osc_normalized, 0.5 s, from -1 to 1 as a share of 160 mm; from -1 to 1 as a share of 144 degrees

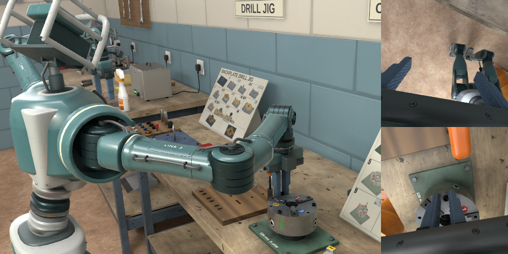R 482 -353 108, 1 1 -100, 99 -15 1, 15. L 269 318 312, 0 0 -100, 0 -100 0, 110. Base. Camera -233 -1080 628, 50 81 -31, 84 -54 -7

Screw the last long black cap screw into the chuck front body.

[0.002, 0.000, 0.000, -0.004, -0.001, 0.447, 0.72, 0.000, 0.000, 0.000, 0.000, 0.000, 0.000, -1.00, 0.000, 0.000, 0.000]
